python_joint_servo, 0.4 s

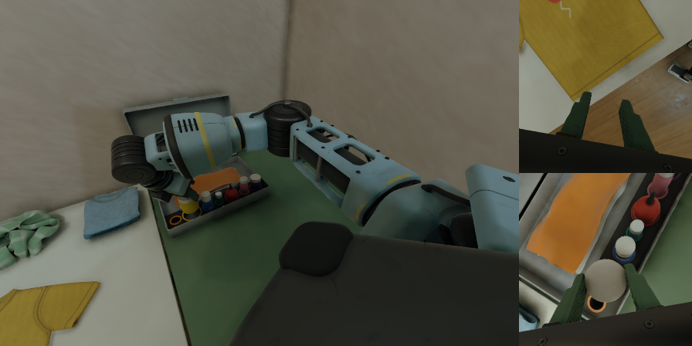R joints 124 33 -97 91 70 -102 126, 593 -262 885, 17 -45 -88, -94 -34 0, 49. L joints 130 70 -86 132 90 -91 -9, 424 296 947, 21 -1 -98, -92 -34 -19, 37. Torso joints 351. Base. Head -53 37. Camera 185 -70 1266, 48 -64 -60, -80 -60 0
right.servo_j([2.172, 0.582, -1.701, 1.591, 1.219, -1.773, 2.201])
right.gripper.move(0.049)
left.servo_j([2.266, 1.219, -1.500, 2.299, 1.573, -1.590, -0.150])
left.gripper.move(0.037)
torso.move(0.351)
base.move(0.000, 0.000, 0.000)
head.move(-0.926, 0.648)

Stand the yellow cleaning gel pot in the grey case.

right.servo_j([2.155, 0.583, -1.704, 1.591, 1.206, -1.761, 2.206])
right.gripper.move(0.039)
head.move(-0.925, 0.648)
